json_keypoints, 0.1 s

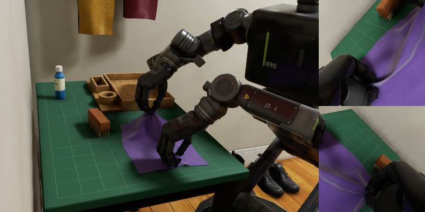R 445 -200 70, 2 0 -100, 99 -12 2, 1, tips 16 41 122, 21 56 124, 4 58 124, -12 55 122, -28 56 109. L 498 -29 15, 2 -1 -100, -84 54 -2, 0, tips 16 -41 122, 21 -56 124, 4 -58 124, -13 -55 122, -28 -57 110. Base. Camera 964 435 431, -60 -70 -39, -78 62 9
{"right": {"points": [443.3, -199.9, 190.2, 435.1, -199.0, 70.1, 455.5, -201.5, 70.4], "thumb": [16.2, 41.3, 121.7], "index": [21.2, 56.3, 123.8], "middle": [3.7, 57.6, 123.9], "ring": [-12.1, 54.5, 121.8], "little": [-28.1, 56.3, 109.4]}, "left": {"points": [495.7, -27.7, 134.9, 489.4, -23.1, 14.8, 506.5, -34.1, 15.2], "thumb": [16.1, -41.5, 121.6], "index": [21.2, -55.8, 124.1], "middle": [4.4, -57.9, 123.9], "ring": [-12.8, -54.8, 121.8], "little": [-28.0, -56.8, 109.5]}, "base": [0.0, 0.0, 0.000]}

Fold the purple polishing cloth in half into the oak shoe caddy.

{"right": {"points": [443.1, -199.7, 190.1, 435.2, -198.9, 70.0, 455.1, -201.3, 70.3], "thumb": [16.5, 43.6, 120.8], "index": [21.1, 54.8, 123.5], "middle": [3.9, 57.7, 123.9], "ring": [-12.1, 55.3, 121.8], "little": [-28.0, 56.3, 109.4]}, "left": {"points": [495.9, -27.5, 138.6, 489.5, -22.8, 18.5, 506.8, -34.0, 18.9], "thumb": [16.1, -44.3, 120.5], "index": [21.0, -52.9, 123.2], "middle": [4.4, -58.1, 123.9], "ring": [-12.8, -55.1, 121.8], "little": [-27.9, -56.6, 109.5]}}
